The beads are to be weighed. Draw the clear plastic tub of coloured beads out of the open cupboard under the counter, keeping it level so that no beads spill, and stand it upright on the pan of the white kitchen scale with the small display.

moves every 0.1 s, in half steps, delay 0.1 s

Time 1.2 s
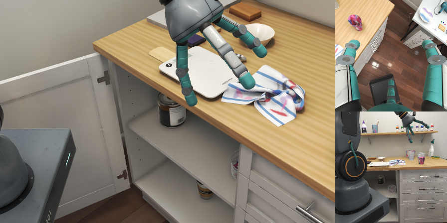C541 R522599378552577462433509427142t500418647i571541647m429541647e413534393

hold
R499500502500498500500
R499502510497492503500
R496508526491482508500
R494514548486468512500
R491522570480452519500
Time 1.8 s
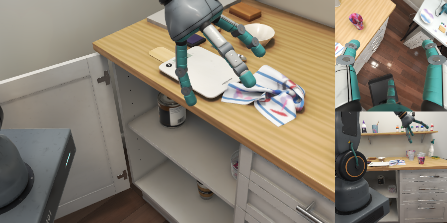C541 R522599380552577463435507424142t500418647i571541647m429541647e413534393

R485530592473438525500
R477536610466424529500
R465542627461410532500
R454546639454396534500
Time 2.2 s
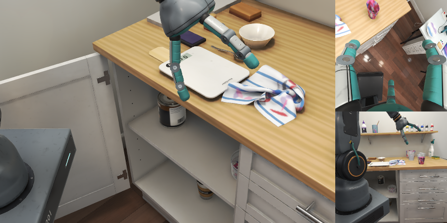C541 R519605396554579469469484406142t500418647i571541647m429541647e412534395

R442550648450386535500
R429554652446378534500
R414558652442370533500
R401558647440366532500
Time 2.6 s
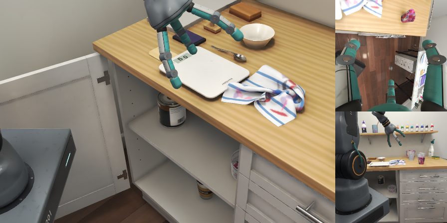C541 R509613421555581480534457417142t500418647i571541647m429541647e410534398

R391558638437362529500
R384556628438364525500
R380554614439366521500
R378550599442370518500
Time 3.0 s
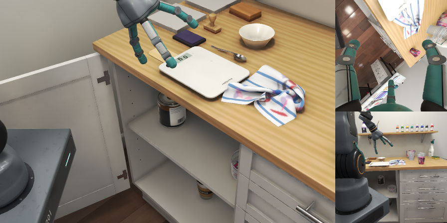C541 R494622441553584490580446474142t500418647i571541647m429541647e408534400

R381548583447376515500
R385544568450384512500
R396538552455396509500
R408532541462408509500
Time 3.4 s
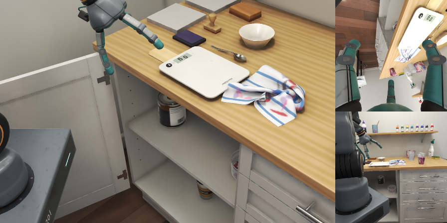C541 R474630457550587499576457549142t500418647i571541647m429541647e405534402

R424526531469424507500
R439520521475440505500
R457514512482456503500
R474508504489474501500
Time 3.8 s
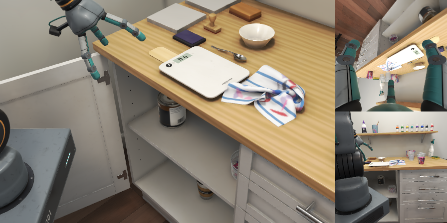C541 R460635463546589504545473585142t500418647i571541647m429541647e403534402

hold
hold
R500500500
hold
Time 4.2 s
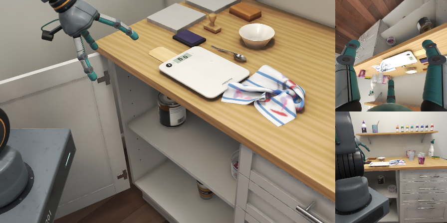C541 R457636464546589505535477591142t500418647i571541647m429541647e403534402

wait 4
R501498496
hold
hold
hold
R501498498
R501500498
R501506498e501508498
R501514498e501516498
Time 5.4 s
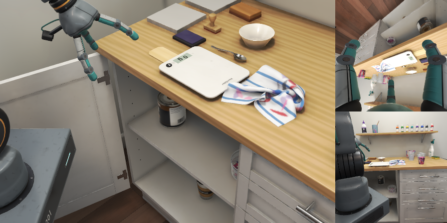C541 R457636464546589505535477591142t500418647i571541647m429541647e403534402

R501522498e501526498
R501530498e501534498
R501540498e501542498
R501548498e500550500
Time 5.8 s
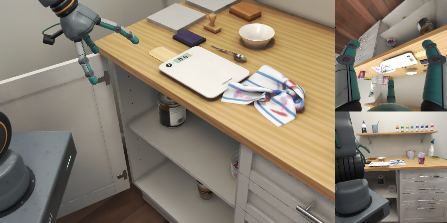C541 R457639464546589505535477591142t500418647i571541647m429541647e403537402

R501554498e502554501
R501562498e503556505
R501566498e504556507
R501562498e503556505
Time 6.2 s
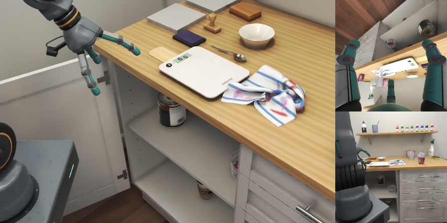C541 R457648464546589505535477591142t500418647i571541647m429541647e403546402

R501558498e501556502
R501554498e500556500
R501554498e500556500
R501554498e500556500
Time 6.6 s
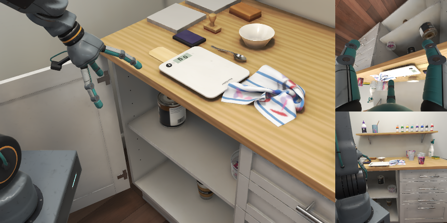C541 R457659464546589505535477591142t500418647i571541647m429541647e403555403

R501556498e500556500
R501556498e500556500
R501554498e500556500
R501552498e499554498
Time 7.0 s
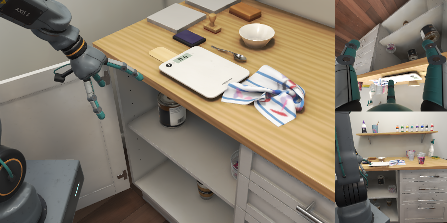C541 R457668464546589505535477591142t500418647i571541647m429541647e403564403

R501554498e500554500
R501552498e500554500
R501552498e500554500
R501550498e501554498
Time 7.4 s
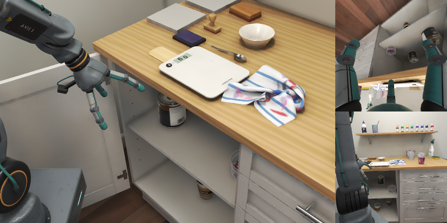C541 R457678464546589505535477591142t500418647i571541647m429541647e403575403

R500550500e501554498
R500554500e500554500
R501556498e500554500
R501554498e500554500
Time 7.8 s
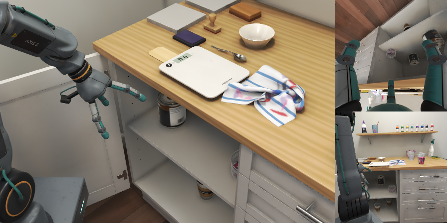C541 R457686464546589505535477591142t500418647i571541647m429541647e403582403

R501552498e501554498
R501554498e500554500
R501554498e500554500
R501552498e500554500
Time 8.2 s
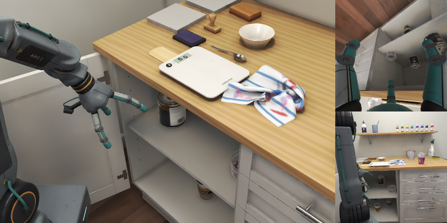C541 R457695464546589505535477591142t500418647i571541647m429541647e403591403

R500552500e500554500
R500550500e499554498
R501552498e501556498
R501554498e501556498
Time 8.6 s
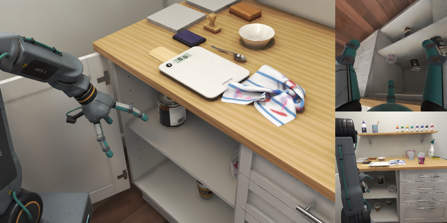C541 R457705464546589505535477591142t500418647i571541647m429541647e403602403

R501554498e501556498
R501556498e500556500
R501556498e500556500
R501556498e500556500
